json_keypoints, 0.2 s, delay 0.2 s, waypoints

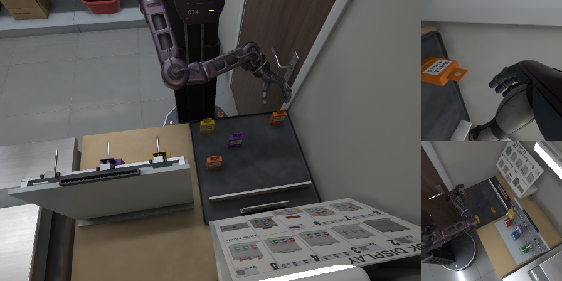R 410 224 1052, 73 -3 -69, 4 100 0, 63, tips 12 2 105, 18 77 105, 4 77 106, -11 77 103, -22 75 92. Base. Camera 887 -150 1768, -44 13 -89, 21 98 4
{"arm": {"points": [323.2, 226.9, 1134.7, 409.0, 182.5, 1052.4, 412.0, 265.0, 1052.5], "thumb": [12.4, 1.8, 104.7], "index": [17.5, 76.8, 105.3], "middle": [3.5, 77.1, 105.7], "ring": [-10.6, 77.1, 102.5], "little": [-22.3, 75.1, 91.6]}, "base": [0.0, 0.0, 0.000]}

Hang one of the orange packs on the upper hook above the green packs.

{"arm": {"points": [312.7, 272.9, 1091.4, 398.7, 229.3, 1009.0, 401.3, 311.6, 1009.3], "thumb": [13.2, 1.3, 104.8], "index": [17.2, 77.6, 105.3], "middle": [3.6, 77.7, 105.6], "ring": [-10.6, 77.2, 102.5], "little": [-23.0, 78.0, 90.0]}, "base": [-0.1, 0.0, 0.000]}
